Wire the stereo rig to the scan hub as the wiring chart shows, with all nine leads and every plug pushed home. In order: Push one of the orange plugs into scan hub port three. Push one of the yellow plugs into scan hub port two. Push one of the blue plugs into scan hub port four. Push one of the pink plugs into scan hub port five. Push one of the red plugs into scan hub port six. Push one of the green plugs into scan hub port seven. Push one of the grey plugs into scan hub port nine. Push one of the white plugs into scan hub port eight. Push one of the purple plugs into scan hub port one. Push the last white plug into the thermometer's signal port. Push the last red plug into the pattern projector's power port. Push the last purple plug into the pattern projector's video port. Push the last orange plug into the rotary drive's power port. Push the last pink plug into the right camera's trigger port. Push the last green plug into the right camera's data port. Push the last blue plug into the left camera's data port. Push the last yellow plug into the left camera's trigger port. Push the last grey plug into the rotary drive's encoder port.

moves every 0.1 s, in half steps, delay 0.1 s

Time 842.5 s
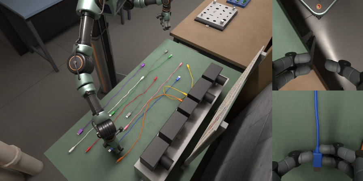C555 R466736323502600495578495437008t500486628i512510629m488512630e434644391 L554713556500600500465500594023t500521629i512481630m488481630e486676592

hold
R498484501t500516490m500485492
R501464502500496500500
R507432507500488500500t500515491i500488494m500486493
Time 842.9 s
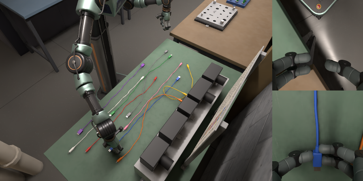C555 R466734323502600495578495438008t500486628i512509629m488512630e433643391 L554713556500600500465500594023t500521629i512481630m488481630e486676592

R519414521500478500500i500489494
R548432550500464500500i500488494
R577466576503454501500t500517489i500487492m500484491
R588486585503446501500
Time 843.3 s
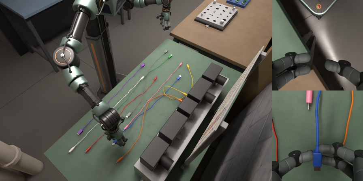C555 R474720330502600495589495456008t500486629i512509630m488512631e423631387 L553713556500600500465500594023t500521629i512481630m488481630e486676592

R589494583501442502500
R588498581501442502500
R588496581500440500500
R586496582500440500500
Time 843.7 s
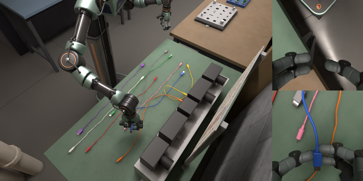C555 R494720348503600497600497498008t500486629i512509630m488512631e426639390 L554713556500600500465500594023t500521629i512481630m488481630e486676592

R586498582498442501500
R585498580498442501500
R588498581498440501500
R586498582498442501500
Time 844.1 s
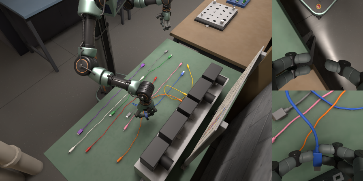C555 R513720365504600497591498542008t500486629i512509630m488512631e437654399 L554713556500600500465500594023t500521629i512481630m488481630e486676592

R586498582498444501500
R588500581497450499500
R594504579499456498500
R592522554500470500500
